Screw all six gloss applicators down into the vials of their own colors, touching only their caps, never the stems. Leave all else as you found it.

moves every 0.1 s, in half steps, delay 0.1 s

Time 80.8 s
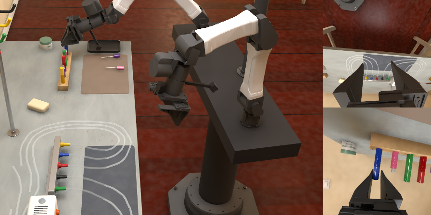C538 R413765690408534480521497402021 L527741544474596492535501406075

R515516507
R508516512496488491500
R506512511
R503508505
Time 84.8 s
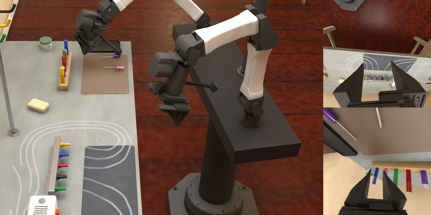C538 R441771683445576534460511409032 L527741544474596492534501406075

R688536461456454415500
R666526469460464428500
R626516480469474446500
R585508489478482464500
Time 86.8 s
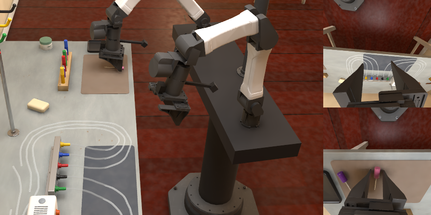C538 R476787678490600498491498400032 L527741544474596492534501406075

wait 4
R498504498498500500496
hold
hold
R503486496500504498500
R507472493501512496500
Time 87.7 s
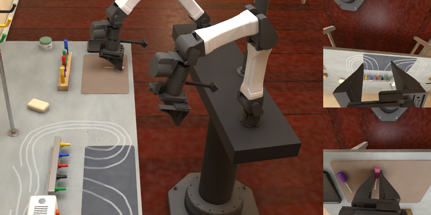C538 R476787678490600498491497400015 L527741544474596492534501406075

R510468479503530496500
R513474464505550497500
R511486437505568497500
R508498420504578499500
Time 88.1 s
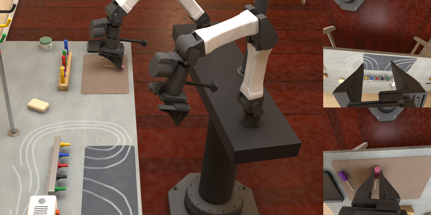C538 R476784675491600499484497401015 L527741544474596492534501406075

R503514425502568502500
R500526443
R500528467502530502500
R496526487
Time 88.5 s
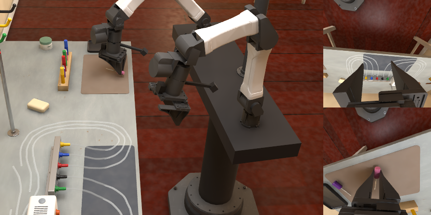C538 R477784664491600502457498410015 L527741544474596492534501406075

R496516497
hold
hold
hold
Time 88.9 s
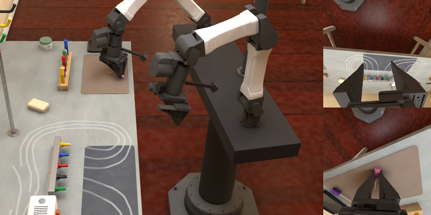C538 R477787662491600503452498413015 L527741544474596492534501406075

R498504502502502500518
R500502502
R504486503502500498500
R507466505502496498500
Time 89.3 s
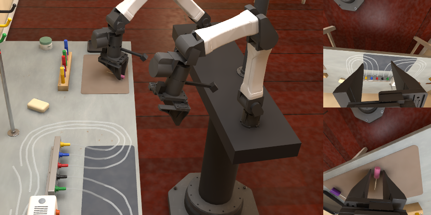C538 R477787662490599503451498413033 L527741544474596492534501406075

R508456512506484499500
R509452518508466501500
R510464522513434504500
R513480529517404505500
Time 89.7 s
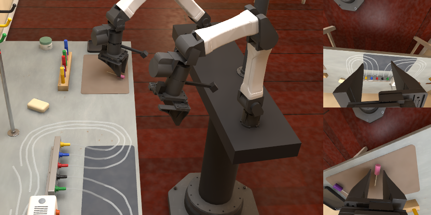C538 R478782662490599503455498411033 L527741544474596492534501406075

R514490533523376506500
R513494539528358505500
R507494540531348506500
R497494540533344506500
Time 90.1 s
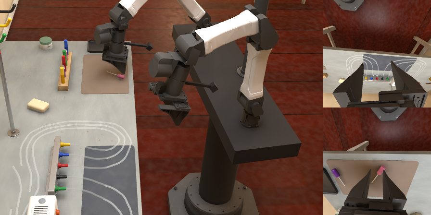C538 R481780665487599506498505400033 L527741544474596492534501406075

R485492536536344504500
R476490530538344503500
R468490523538346503500
R465488514540346501500
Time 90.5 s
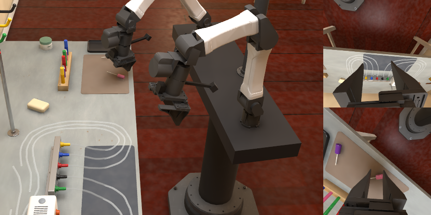C538 R483780670481598509562519424033 L527741544474596492534501406075

R462486505542346502500
R460486495545346500500
R458486484547348500500
R460486476547350498500
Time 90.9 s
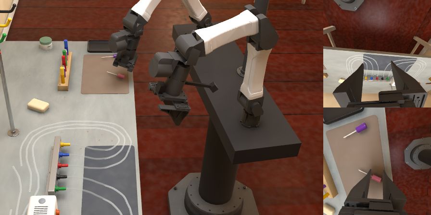C538 R481780672476596512595526485033 L527741544474596492534501406075

R465486467549354499500
R472486463549360499500
R479486460545374498500
R484488463539394499500
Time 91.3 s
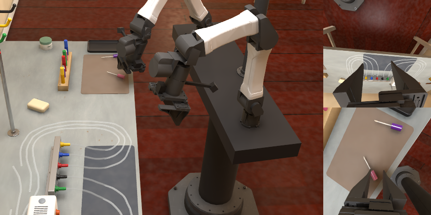C538 R479779669470594514584519551033 L527741544474596492534501406075

R490490468529420499500
R492492476520446502500
hold
hold
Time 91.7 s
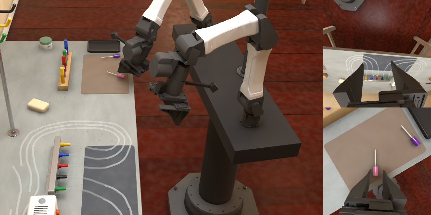C538 R478779664466593515554507584033 L527741544474596492534501406075

R493492495
R494492497
R494494497
R492504497
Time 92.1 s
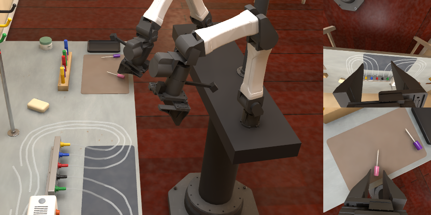C538 R478779664465593515549505587033 L527741544474596492534501406075

R491516494499498504500
R493530495
R495542495500496502500
R496540497
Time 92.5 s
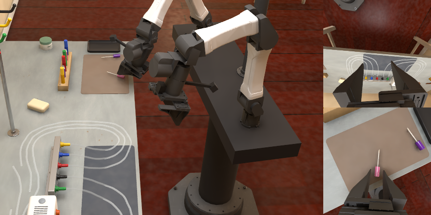C538 R478781663465593515549505587033 L527741544474596492534501406075

R498532498502496502500
R499520496
hold
hold
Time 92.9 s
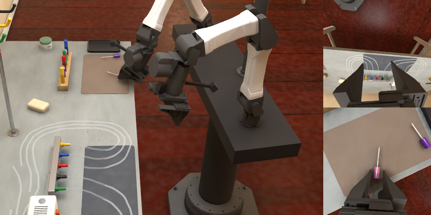C538 R478786663465593515548504588033 L527741544474596492534501406075

hold
R496500499502498502479
hold
hold
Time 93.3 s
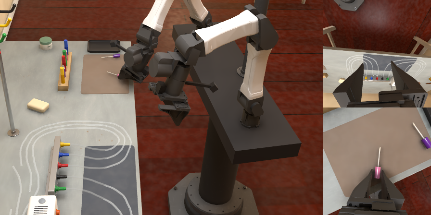C538 R478786663465592514547505588016 L527741544474596492534501406075

hold
hold
R498500502502500500496
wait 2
R502480502
R505460507500504498500
R499446506492514501500
R487440504481528505500
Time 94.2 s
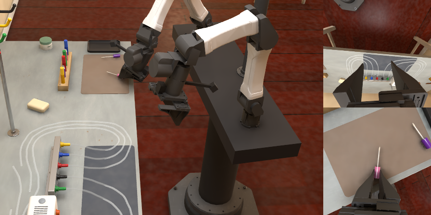C538 R478785663465592514547505588014 L527741544474596492534501406075

R470448499463548512500
R450450495448566517500
R438452497437578521500
R429452497429584524500
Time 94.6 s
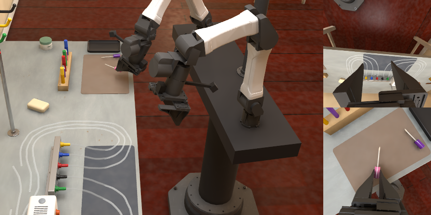C538 R474776664462592510560517578014 L527741544474596492534501406075

R428452503424588525500
R428450507422588525500
R424446507420586524500
R422444504418584524500
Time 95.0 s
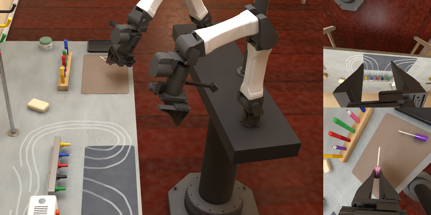C538 R463770666453588499580543541014 L527741544474596492534501406075

R420444504417582524500
R418444502415580523500
R418442502413578523500
R415442499409576522500
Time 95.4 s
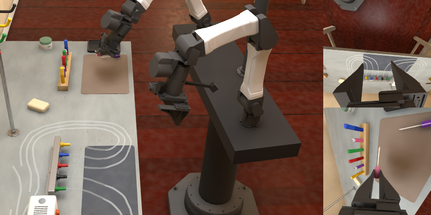C538 R452762669441580490581559491014 L527741544474596492534501406075

R415446499407574522500
R413452499407570522500
R410450504404568524500
R407448508402564525500
